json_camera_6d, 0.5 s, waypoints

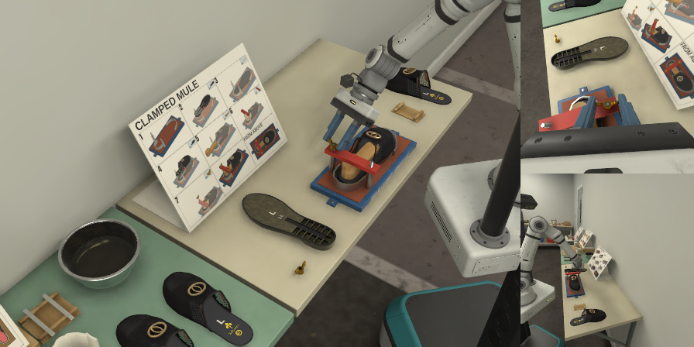R 185 -80 1601, -50 84 20, -65 -52 55, 36. Base. Camera 1156, 0 -73 -68
{"arm": {"position": [0.185, -0.080, 1.601], "rotation": [-0.572, -0.146, -0.807, -0.648, -0.522, 0.554], "gripper": 0.036}, "base": [0.000, 0.000, 0.000]}

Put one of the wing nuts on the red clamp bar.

{"arm": {"position": [0.186, -0.080, 1.601], "rotation": [-0.596, -0.165, -0.786, -0.610, -0.543, 0.577], "gripper": 0.049}, "base": [0.000, 0.000, 0.000]}
